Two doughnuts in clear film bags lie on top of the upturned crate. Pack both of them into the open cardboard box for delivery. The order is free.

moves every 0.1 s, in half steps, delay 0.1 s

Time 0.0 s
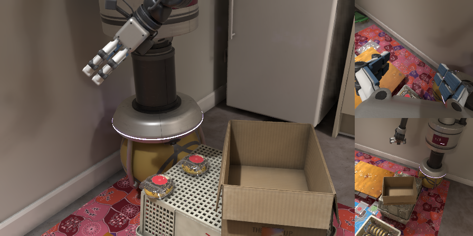C528 R450568445427568507513503599120e492447468

hold
R500506500
R500518500e500518500
R500530500e500530500
R500532500e500532500
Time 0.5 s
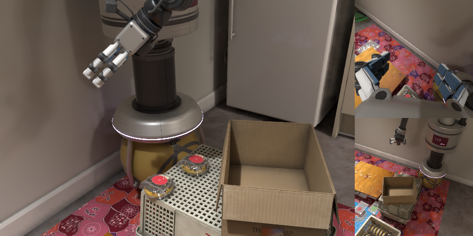C528 R450572445427568507513503599120e492451468

R500520500e500520500
hold
R500500500
hold
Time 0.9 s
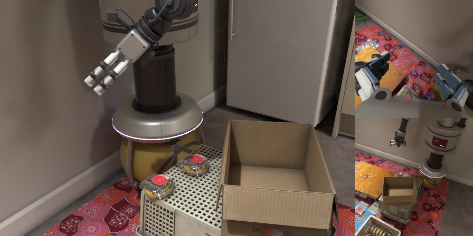C528 R450574445427568507513503599120e492453468

hold
R503508503495514490496
R506516502487528481500
R509524502482542472500
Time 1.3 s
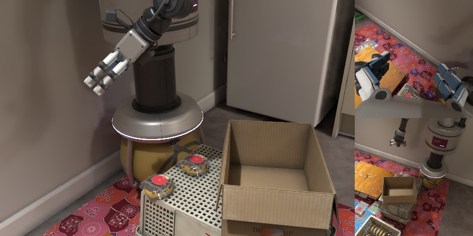C528 R450576445432573511523506597116e490453468

R514528502479554466500
R516532500475560465500
R516534500475564465500
R516534500476568466500
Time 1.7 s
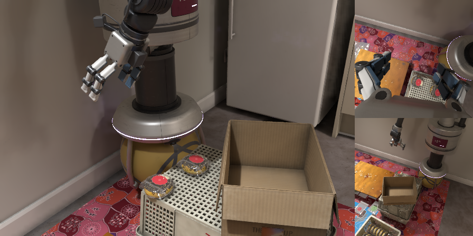C528 R453581446455587520557511581116e482451468

R517534499476568469500
R517536502477570472500
R517538502480572475500
R516538500483572477500
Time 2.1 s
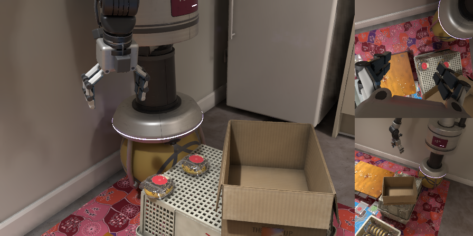C528 R457590446489598518594504534116e468452468

R516540500486574480500
R517540502489576482500
R519542503492576485500
R519542503493576486500
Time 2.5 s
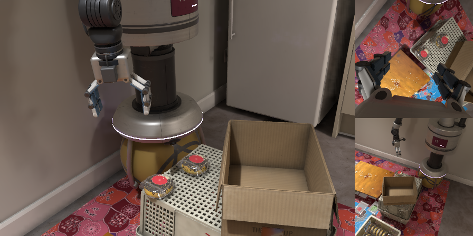C528 R461598446509599510598493480116e461458468

R519544503498576487500
R517544502502578486500
R518544500505578485500
R518544500505576485500
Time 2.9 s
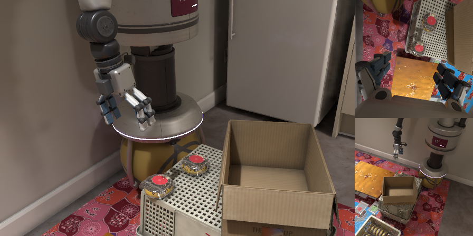C528 R465607446522598501570486430116e457466468

R520544501506576484500
R517544502507574482500
R517544499506574481500
R518544500507574480500
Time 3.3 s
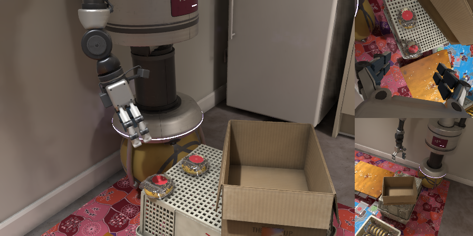C528 R469617446531595491520485403116e454476469

R518546500507576480500
R517546499507574480500
R518548500505574478500
R520548499504574480500
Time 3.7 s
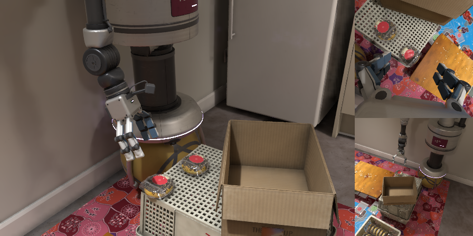C528 R472627446537590478464491407116e452488471

R520552499504576483500
R518552497503568487500
R516550500502560491500
R514540499500548494500
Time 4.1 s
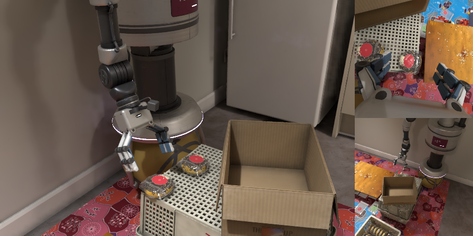C528 R476638445531588463423500436116e458499474

R511536499498538499500
R508532497497526500500
R507528498499518502500
R506518500500510500500
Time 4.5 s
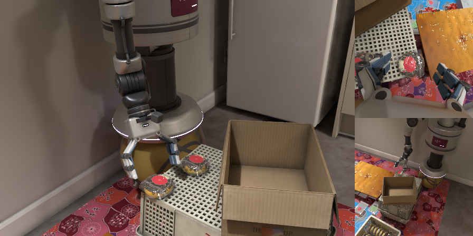C528 R478645445522587456411500455116e464507475

hold
hold
hold
R505510494
R511518491
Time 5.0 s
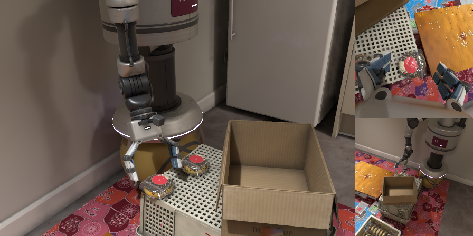C528 R478646445522587456410500456116e465507476

R511522494
R505518497
R503510497
R500504500
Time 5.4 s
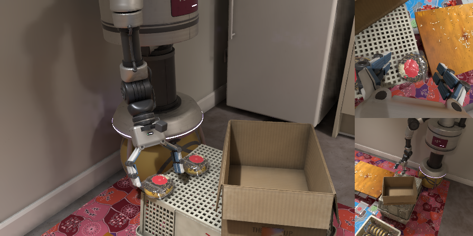C528 R480650443522587456410500456116e467512478

hold
hold
R501506498500500500484
R503512497500500500473
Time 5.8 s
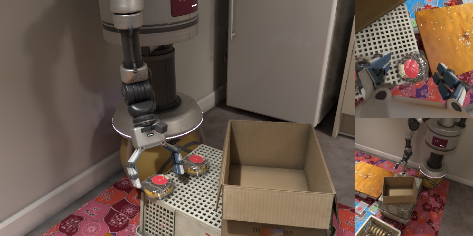C528 R480650443522587456410500456116e467513478

R501512498
R501508498
R500504500
hold
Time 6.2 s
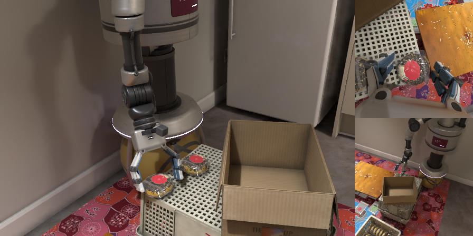C528 R480652443522587456410500456095e467515479

hold
R500500500500500500490
hold
hold
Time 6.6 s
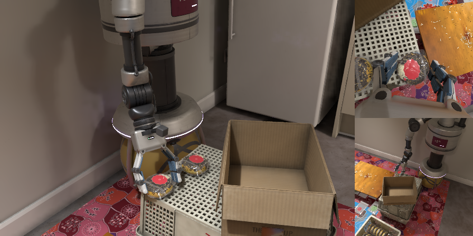C528 R480652443522587456410500456088e467515479

hold
R500502500500500500497
hold
hold
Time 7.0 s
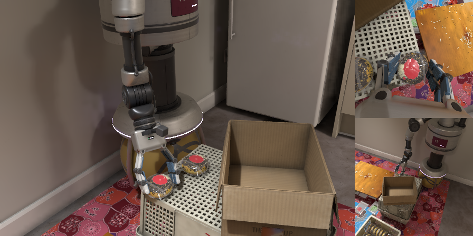C528 R480652443522587456410500456077e467515479

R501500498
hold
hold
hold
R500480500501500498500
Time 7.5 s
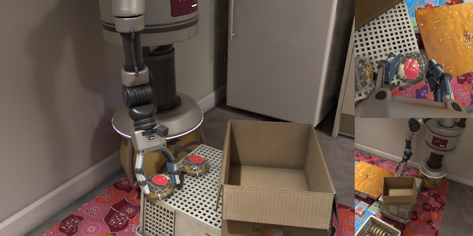C528 R480652443522587456410500456077e468515479

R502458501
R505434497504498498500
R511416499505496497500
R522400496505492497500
